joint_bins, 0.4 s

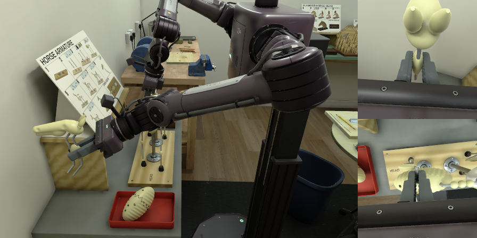R joints 115 12 -113 109 -69 3 10, 454 -11 252, 26 -3 -97, -9 -100 0, 4. L joints 121 73 -145 117 -7 -46 -67, 612 352 293, 89 17 -41, 19 -98 0, 14. Torso joints 894. Base. Camera 390 921 705, -6 -87 -49, -100 6 2

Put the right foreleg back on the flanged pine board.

125 122 125 125 131 125 131 0 128 127 129 128 127 128 129 0 127 128 128 128
